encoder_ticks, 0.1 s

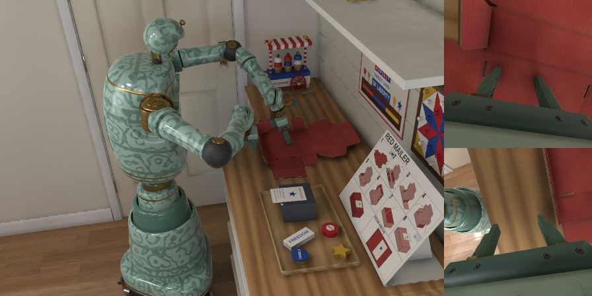R joints 94 56 -95 130 108 -74 4, 384 -136 92, 1 39 -92, 100 -2 1, 70. L joints 107 8 -125 76 106 -62 89, 593 50 17, 27 0 -96, 1 -100 0, 63. Torso joints 277. Base. Camera 266 -1676 1072, 2 85 -53, 99 -7 -8
3120,2690,971,3532,3275,1208,2099,70,3263,2135,629,2917,3254,1339,3060,63,277,0,0,2048

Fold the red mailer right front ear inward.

3119,2688,972,3526,3277,1208,2094,70,3250,2132,627,2908,3253,1344,3053,63,277,0,0,2048
